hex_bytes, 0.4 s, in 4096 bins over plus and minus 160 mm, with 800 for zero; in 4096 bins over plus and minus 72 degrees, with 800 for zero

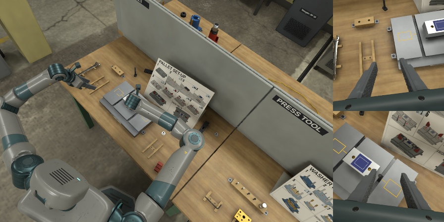R -38 1084 664, 14 87 48, 96 0 -27, 60. L -361 1064 777, 38 85 37, 71 -1 -71, 56. Base. Camera 1239, 9 86 50, 99 -10 0

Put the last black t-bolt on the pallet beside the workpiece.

6D0C2863B83580C7A8880BCE84DAEA86E81B74690C800800800
